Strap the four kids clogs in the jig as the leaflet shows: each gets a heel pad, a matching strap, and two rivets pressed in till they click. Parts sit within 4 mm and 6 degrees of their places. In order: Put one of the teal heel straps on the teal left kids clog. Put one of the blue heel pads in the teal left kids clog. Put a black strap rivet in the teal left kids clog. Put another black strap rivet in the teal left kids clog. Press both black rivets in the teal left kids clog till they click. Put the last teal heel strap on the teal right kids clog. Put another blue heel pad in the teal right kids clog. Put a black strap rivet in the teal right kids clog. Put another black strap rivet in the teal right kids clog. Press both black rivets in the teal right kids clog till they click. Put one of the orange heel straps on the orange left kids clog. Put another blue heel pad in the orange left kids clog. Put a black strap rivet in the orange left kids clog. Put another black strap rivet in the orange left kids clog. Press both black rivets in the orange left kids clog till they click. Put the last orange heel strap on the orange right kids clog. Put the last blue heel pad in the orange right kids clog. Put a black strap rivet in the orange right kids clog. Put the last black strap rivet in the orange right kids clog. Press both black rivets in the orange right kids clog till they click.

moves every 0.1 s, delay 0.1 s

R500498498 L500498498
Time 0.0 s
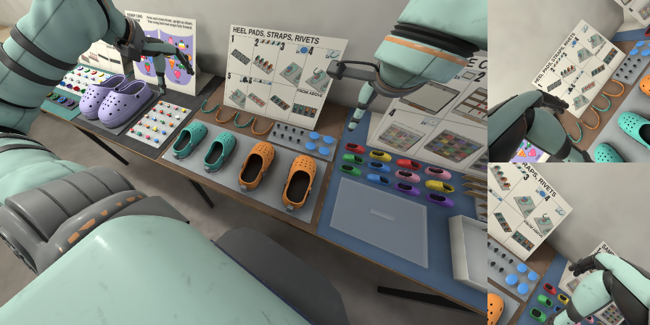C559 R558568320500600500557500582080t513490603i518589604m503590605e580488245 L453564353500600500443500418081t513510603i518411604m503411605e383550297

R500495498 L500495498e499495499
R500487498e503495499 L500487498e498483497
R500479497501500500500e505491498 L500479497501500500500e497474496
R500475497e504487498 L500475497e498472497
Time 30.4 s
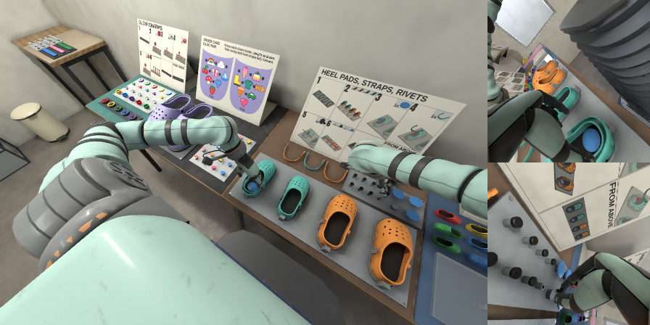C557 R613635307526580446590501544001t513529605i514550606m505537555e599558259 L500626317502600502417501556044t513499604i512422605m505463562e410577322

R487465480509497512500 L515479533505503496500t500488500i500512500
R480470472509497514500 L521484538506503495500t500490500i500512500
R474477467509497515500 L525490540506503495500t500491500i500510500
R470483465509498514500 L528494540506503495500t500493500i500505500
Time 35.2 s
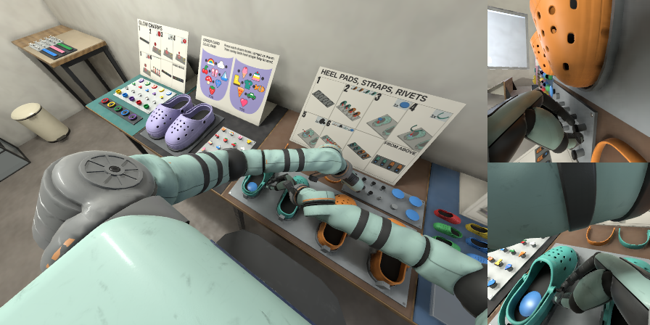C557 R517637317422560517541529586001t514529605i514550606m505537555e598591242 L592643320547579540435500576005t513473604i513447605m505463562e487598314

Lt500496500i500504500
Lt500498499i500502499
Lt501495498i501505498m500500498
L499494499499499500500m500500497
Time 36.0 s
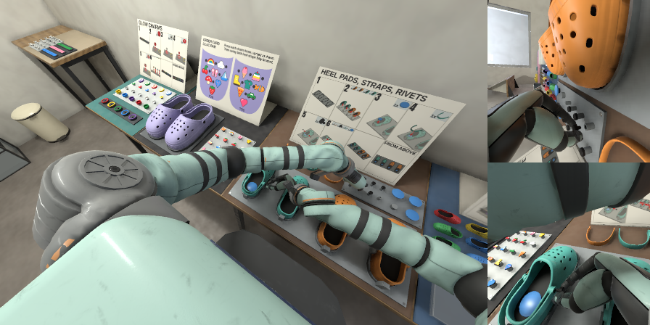C557 R517637317422560517541529586001t514529605i514550606m505537555e597591242 L591636320544581538432503573002t513470604i513450605m505463559e485596317

L487468503487489502500
L482474508486488502500m500500498
L477481513487489503500
L473487516487489503500
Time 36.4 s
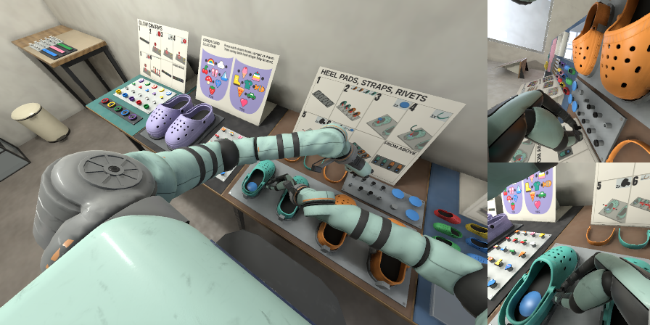C557 R517637317422560517541529586001t514529605i514550606m505537555e597591242 L584624322536589528420514559002t513470604i513450606m506463556e478595322

L470491518486489503500
L468494520486489502500
L467495521487489502500
L467495521487489503500
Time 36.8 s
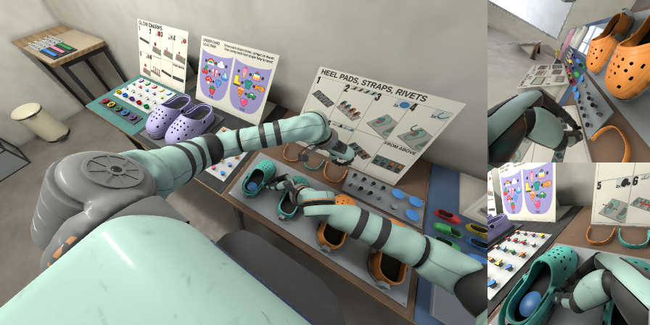C557 R517637317422560517541529586001t514529605i514550606m505537555e598591242 L571621330529595514411521540002t513470604i513450606m506463555e466595326

L467496521486489503500
L467496521486489503500
L467496521487489503500
L467497521487489503500
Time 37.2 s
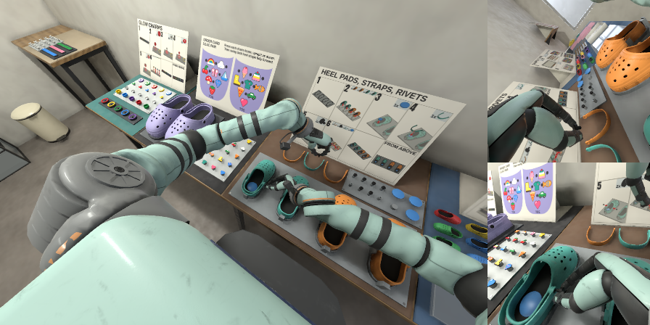C557 R517637317422560517541529586001t514529605i514550606m505537555e598591242 L558619338524597500405523522002t513470604i513450606m506463555e456593328

L467496521487489503500
L467496521487488503500
L467496520487488503500
L467496520487489502500
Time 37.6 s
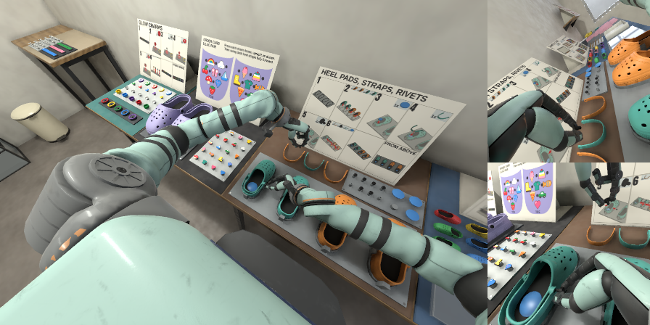C557 R518637317422560517541529586001t514529605i514550606m505537555e598591242 L543618348521596484402522499002t513470604i513450606m506463555e444590329

L467496518486489502500
Rt499507499i501493498 L467497513486489503500
L468497507487489503500
L469497501487489503500
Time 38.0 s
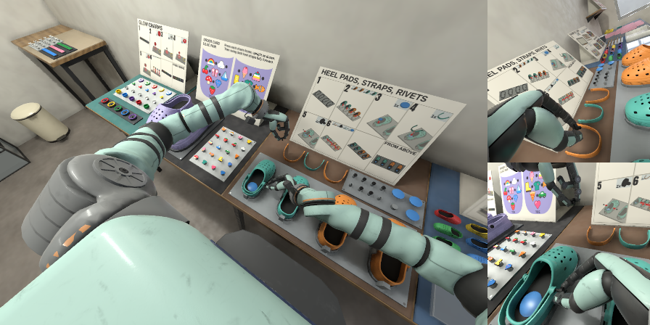C557 R518637317422560517541529586001t514529605i514550606m505537555e598591242 L528617355522592467404516478002t513470604i513450606m506463555e433586329

L470497494487489503500
L471498487487489503500
L471498480486489503500
L471498476486489502500e468493483
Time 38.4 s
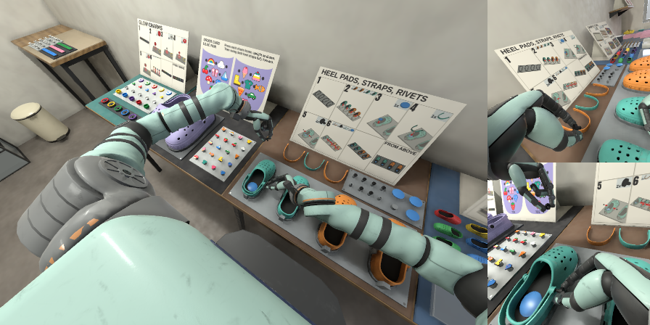C557 R518637317422560517541529586001t513529605i514550606m505537555e598591242 L514616353526585454409505459002t513470604i513450606m506463555e420582325

L471499474486489502500
L473501473486489503500
L475504474486490503500
Rt502507498 L479509477486490502500
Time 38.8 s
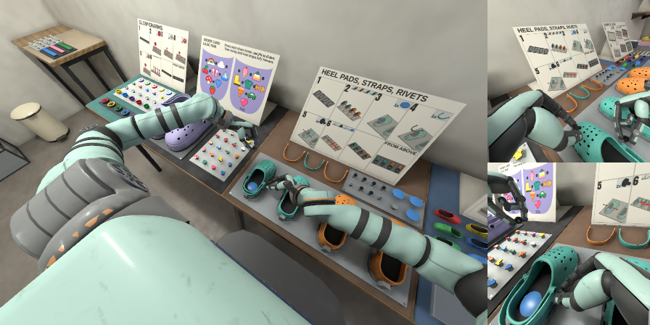C557 R518637317422560517541529586001t513529605i514550606m505537555e598591242 L500617341533573441419490442002t513470604i513450606m506463555e402576315

L485517481487489503500
L491526486487490503500t500495499
L497534490489492502500t500497499i500505498
L500534494493494502500m500500501
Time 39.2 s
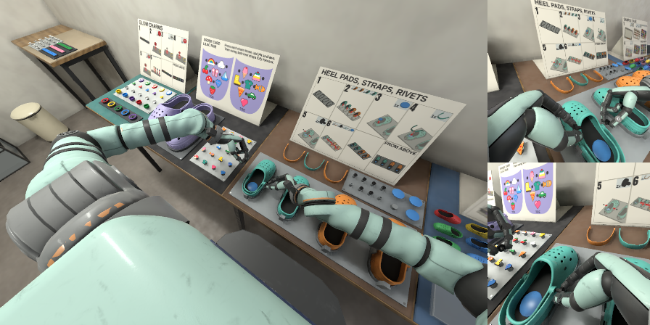C557 R518637317422560517541529586001t514529605i514550606m505537555e598591242 L495624334540563434428476434002t513470604i513450606m506463555e399577311

L500526497497497501500i500504499
L500515498t501495499
L500505498
hold
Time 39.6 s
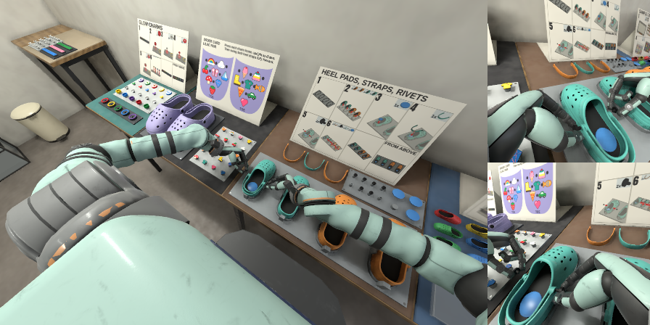C557 R518637317422560517541529586001t514529605i514550606m505537555e598591242 L495636332543559431432471433002t513471604i513450606m506463556e401584308

hold
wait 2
L501498499
hold
hold
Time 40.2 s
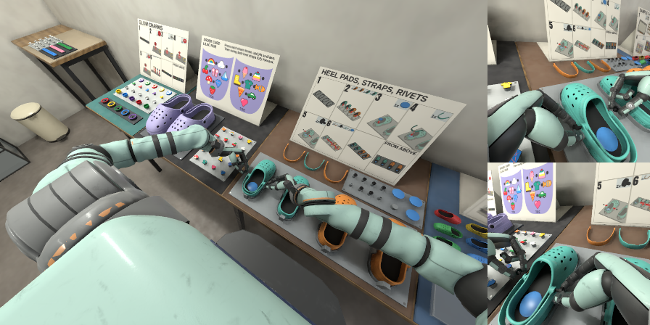C557 R518637317422560517541529586001t514529605i514550606m505537555e598591242 L495636332543559432432471432002t513471605i513449606m506463556e401584308

R499501498 L502501498t500496499i501505498
R498504499500501500500 L503504497
R498503500 L503504497
R498500500 L502501497
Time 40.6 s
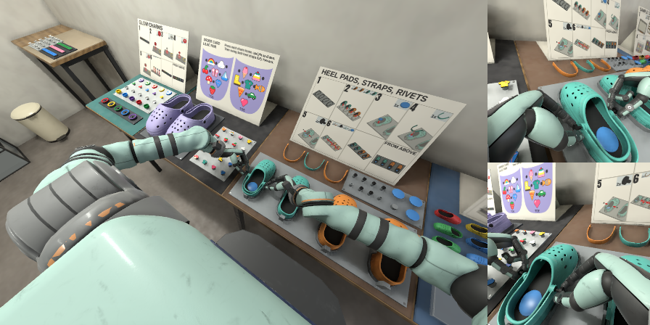C557 R517638317422560517542529586001t514529605i514550606m505537555e597592242 L496638332543559432432471432002t513471605i513450605m506463556e402585308

R498499500 L502499497
R498499500 L503499496
R498499500t500507498
R497498500 L502498497
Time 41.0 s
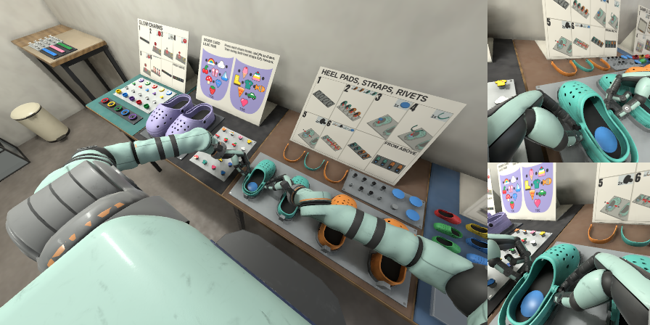C557 R516639318422560518542529586001t514529605i514550606m505537555e596592243 L497639331543559432432471432002t513471605i513450605m506463556e402586308

L502498497
R498498499 L502498497
Lt501495499
R499499499 Li501506498
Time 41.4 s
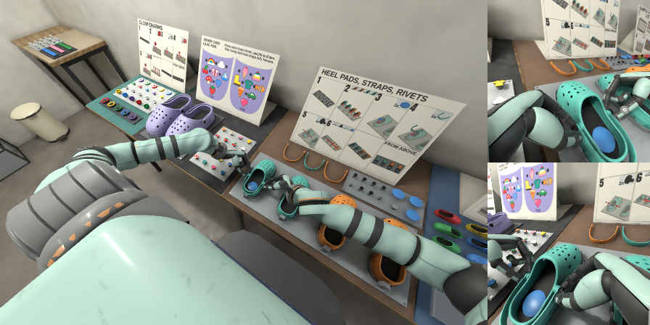C557 R515638318422560518542529586001t512529605i514550606m505537555e596592243 L497638330543559432432471432002t512471605i513450605m506463556e402586308

Lt502494498m500500499
hold
Rt501505498i500495498 Lt502495499i501504499
Rt500502499i500498499 Lt500498500i500501500
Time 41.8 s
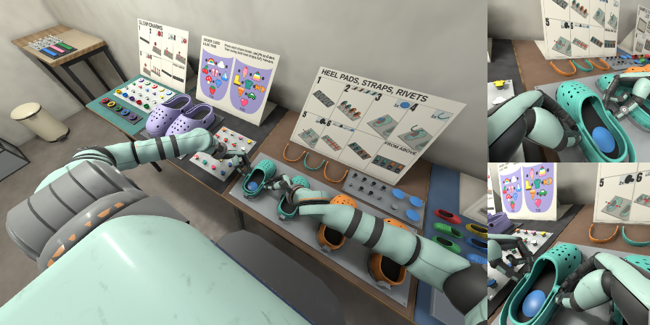C557 R515639318422560518542529586001t512529605i513550606m505537555e596592243 L497638330543559432432471432002t512471604i513450605m506463555e402586308

Rt500499500i500501500 Lt500501500i500499500m500500501
Rt500499500i500501500 Lt500502500i500499500
Rt500498500i500502500 Lt501502500i500498500
Rt501497500i500503500 Lt501503500i500498500
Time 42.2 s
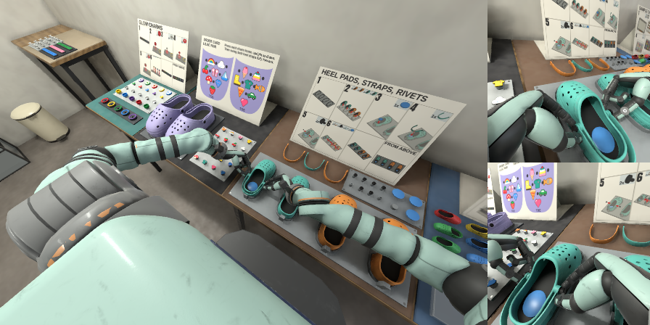C557 R515639318422560518542529586004t512528605i513551606m505537555e595593243 L497638330543559432432471432004t511473605i513449605m506463556e402586308

Rt501493500i500506500m500500501 Lt501505500i500495500
Rt501493500m500501503
Ri499506500 Li499495500
Rt500499499m500501503 Lt500501500
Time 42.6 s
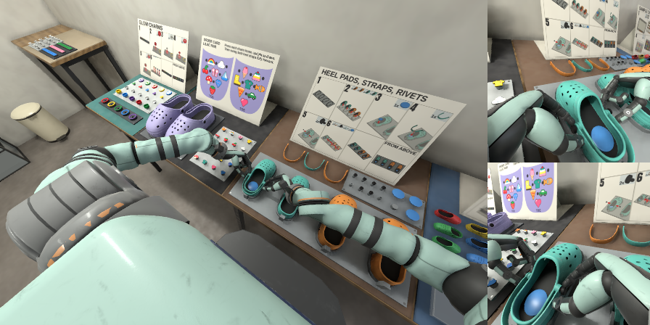C557 R515639318422560518542529586013t512521605i513555605m505537558e596593243 L497638330543559432432471432010t512477605i513446605m506463556e402586308

Ri499504500m500500502 L500499499
R502499497t500502500m500500502 L498499500i500497500
R504498495 L495498501
R503498492i500498500m500500502 L493498499t500501500i500501500m500500502
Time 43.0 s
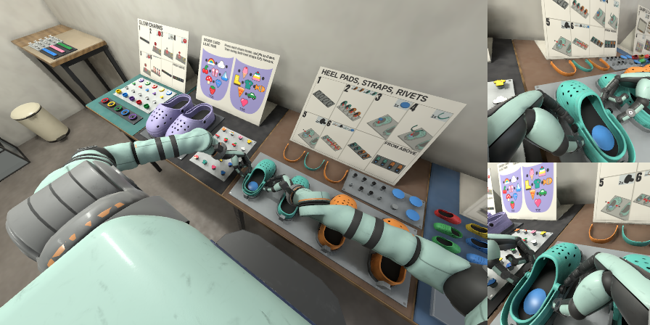C557 R516638317422560518542529586014t512522605i512559605m505538560e596593242 L496638331543559432432471432013t512478605i513442605m506463556e401585308

R501498490 L492498496t501500500m500500504
R500496489i500497500e504499496 L491496495m500500505
R499494490m500499501e504498498 L492494496m500500502
R498495495 L497495496m500500502
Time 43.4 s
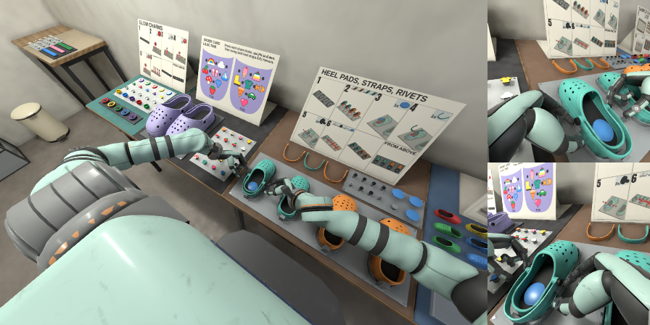C556 R516637313422560518542529586012t513522605i513557605m506537561e598593240 L493637330543559432432471432012t512478605i513443605m506463561e399583306

R498498500 L502498497
R497499501m500500501 L503499497
R497499501 L503499497i500500501
R497498501 L504498496
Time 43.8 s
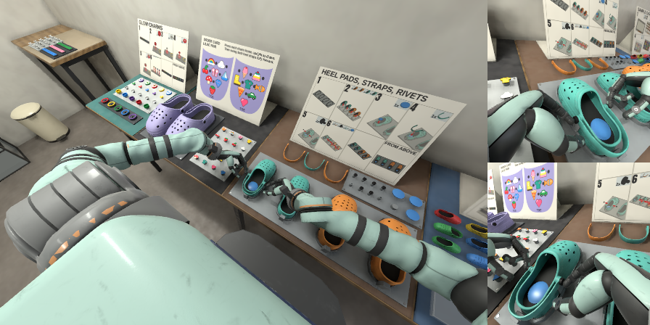C557 R515637314422560518542529586011t513522605i513555605m506537562e597593240 L493637329543559432433471432011t513478605i513445605m506463562e398583306

R496498501 L504498495
R495498501i500503501
Li500496501
R498498499 L502499496i500495501
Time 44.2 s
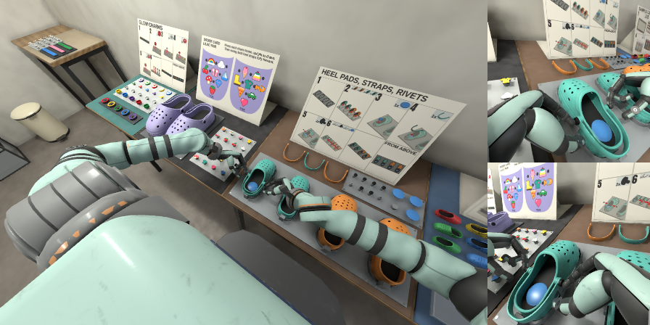C557 R515637314422561518543529586010t513522605i513553604m506537563e597593241 L493637329543560432433471432010t513478605i513447605m506463562e399583306

R500498497i500505502 L500499498i500494502
R503498495i500505501 L497499500i500494501
R506499494 L494499502
Ri500500499 Li500500499
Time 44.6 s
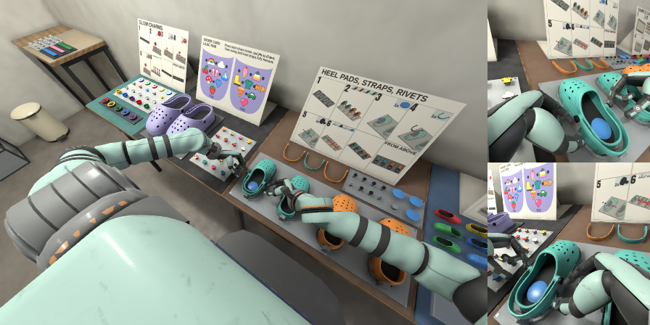C557 R517637313422560518542529586012t513522605i513558606m506537563e599593239 L492637330543559432432471432013t513478605i513441606m506463562e398583306

Ri500498500 L499498500i500502500
Ri500498500
Li500502500
R501497498t500498500i500501500 L500497499t500503500i500499500
R503488497t500492500i500507500 L498489500t500508500i500492500
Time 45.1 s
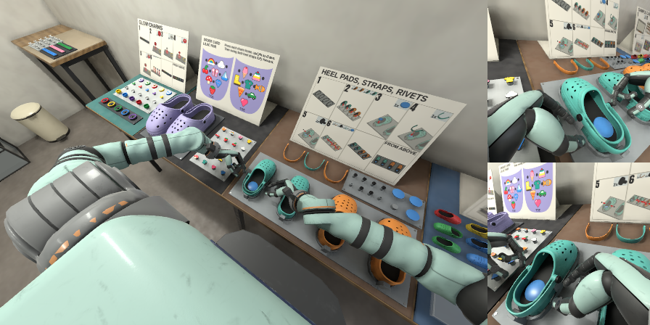C557 R517637312422560518542529586012t513522605i513557606m506537563e599593239 L491637330543559432432471432012t513478605i513443606m506463562e398582306

R505477497500500499500t500488500i500512500e510485504 L497479501501502500500t500513500i500487500
R510465497500499495500e515473510 L499470502504506499500t500517500i500483500
R517460497500498491500e519464511 L502465503508511498500t500517500i500484500
R531471493500497489500e524462502 L509471503509513498500
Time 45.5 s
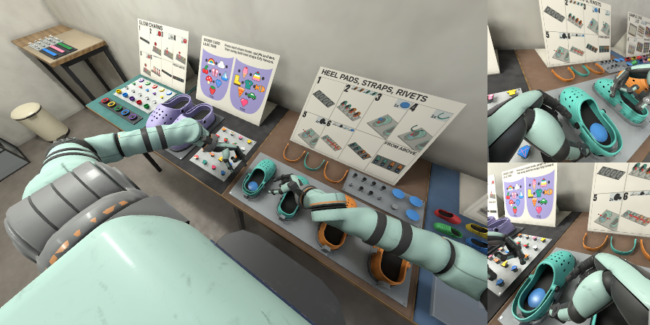C557 R521626312425564517543527586028t512512605i513568606m506537563e603586241 L490627331539562432428474436033t512492605i513429606m506463562e396577308

R544484490500497488500e528463489 L516480502509514498500i500494499
R550493488499497488500 L523488502510514498500
R552497487499497489500 L528492502510514497500
R552500486499497489500 L531496501510514497500
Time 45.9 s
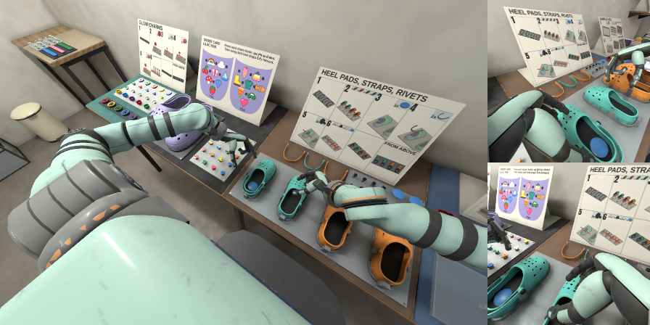C557 R543620307438578514543519588030t512510605i513569606m506537563e617568234 L500620333525572435413487452047t512501605i513420605m506463562e404578316

R551500487499497489500 L533498502510514498500
R551500487499498489500e516473476 L533499502511514498500
R551500487500498489500e513474476 L533500502511514498500
R550500487500497489500 L533500502510513498500
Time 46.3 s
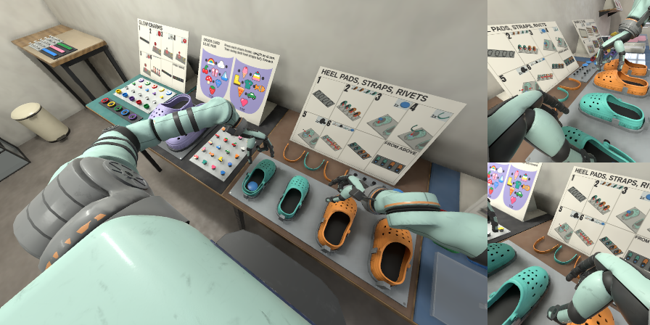C557 R566621301452587511542512590030t512510605i513569606m506537563e624557222 L514620335514581443404496471047t512501605i513420605m506463562e419584324

R551500487499497488500 L533499501510513497500
R550500486499498489500 L532499501511514497500
R550500487500498489500 L532499501511514498500
R550501487500498489500 L532500502510514498500
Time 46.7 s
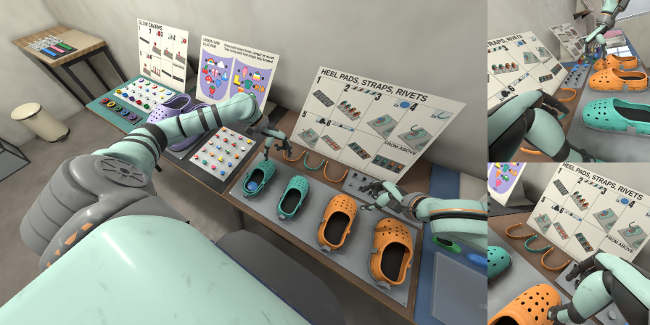C557 R589622296467594509540505591030t512510605i513569606m506537563e627549211 L528621336505589454400502493047t512501605i513420605m506463562e435587330

R550500487499498489500e502483483 L532500502510513498500
R550500487499498488500e501483486 L533500501511513497500
R549501488500498488500 L532500501511514497500
R549505490500497488500 L531500502511514498500
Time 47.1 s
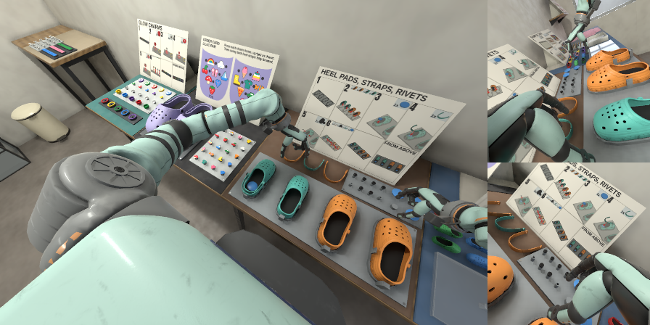C557 R612623290483598508537499593030t512510605i513569606m506537563e628543203 L543622338500595468401505515047t512501605i513420605m506463562e452587332

R547509493499497488500 L531500502511513498500
R537519501499498489500 L529502503510513497500
R524528509500499490500 L526506504510514497500
R511526508500499493500 L523510505511514497500
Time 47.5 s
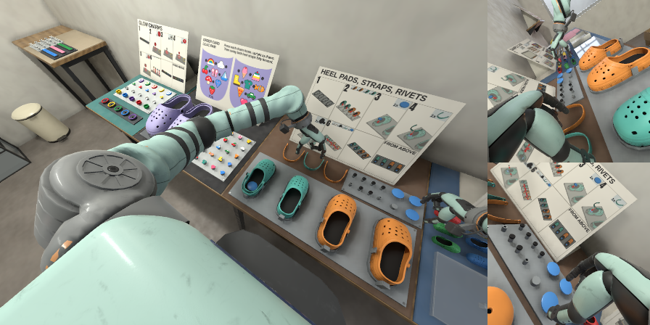C556 R629630290497600507534494594030t512510605i513569606m506537563e627544204 L555624340498598481406505534047t512501605i513420605m506463562e465586333

R503519504 L518514507511513497500
R499509501 L512520507510512498500
L507525507509511498500
L503522505506508498500
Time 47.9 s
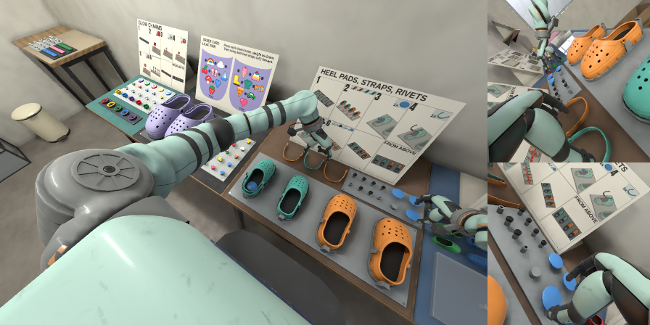C557 R631638292502600507533493594030t512510605i513569606m506537563e627552207 L562633343499600496416501554047t512501605i513420605m506463562e478585329

R498499500500500499500 L500517503503503499500
R498499500 L499509501
hold
hold
